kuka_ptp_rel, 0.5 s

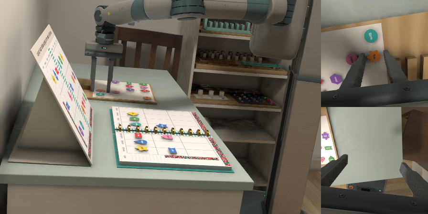R joints 100 16 -87 87 -80 97 -108, 625 -17 232, 0 0 -100, 0 -100 0, 128. L joints 93 48 -108 87 93 -74 -39, 662 365 22, 0 0 -100, 98 22 0, 44. Torso joints 675. Base. Camera 300 2033 478, 8 -96 -28, -99 -12 11

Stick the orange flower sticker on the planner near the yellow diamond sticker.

R: PTP_REL {A1 0.01, A2 0.02, A3 0.01, A4 0.06, A5 0.00, A6 0.00, A7 0.04}
L: PTP_REL {A1 1.19, A2 0.54, A3 0.47, A4 0.73, A5 0.55, A6 -1.40, A7 0.02}
L: GRIP(29.3)
